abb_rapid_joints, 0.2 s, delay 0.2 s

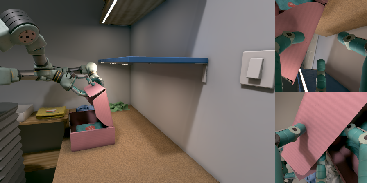R joints 125 -13 -117 103 -150 85 98, 541 162 230, 87 14 -48, -47 -8 -88, 56, tips 0 -38 147, 30 17 147, -30 17 147. L joints 85 57 -75 66 -77 91 40, 598 320 187, 23 -75 -62, 56 62 -54, 65, tips 0 40 146, 35 -21 146, -35 -21 147. Torso joints 264. Base. Camera 585 -784 385, 23 96 -17, 97 -23 1
T_ROB_R: MoveAbsJ [124.5,-13.0,-116.6,103.0,-150.1,84.8,97.8], vmax, fine, tool0;
T_ROB_R: g_MoveTo 55.5;
T_ROB_R: Set_thumb [0.0,-38.4,147.2];
T_ROB_R: Set_index [29.7,17.2,146.7];
T_ROB_R: Set_middle [-29.9,17.3,146.8];
T_ROB_L: MoveAbsJ [84.9,56.7,-75.0,66.1,-77.1,90.6,40.4], vmax, fine, tool0;
T_ROB_L: g_MoveTo 64.7;
T_ROB_L: Set_thumb [0.0,40.0,146.3];
T_ROB_L: Set_index [34.9,-20.5,146.2];
T_ROB_L: Set_middle [-35.1,-20.5,147.1];
Set_torso [264.2];
Set_base [0.0,0.0,0.0];

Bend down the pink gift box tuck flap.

T_ROB_R: MoveAbsJ [123.7,-12.9,-116.5,102.3,-149.0,83.9,97.0], vmax, fine, tool0;
T_ROB_R: g_MoveTo 39.8;
T_ROB_R: Set_thumb [0.0,-22.0,143.2];
T_ROB_R: Set_index [29.0,16.8,146.7];
T_ROB_R: Set_middle [-29.3,16.8,146.7];
T_ROB_L: MoveAbsJ [85.0,56.5,-75.0,65.8,-77.1,90.7,40.2], vmax, fine, tool0;
T_ROB_L: g_MoveTo 64.8;
T_ROB_L: Set_thumb [0.0,40.2,146.4];
T_ROB_L: Set_index [34.5,-20.3,146.4];
T_ROB_L: Set_middle [-34.6,-21.3,146.9];
Set_base [0.1,0.0,0.0];
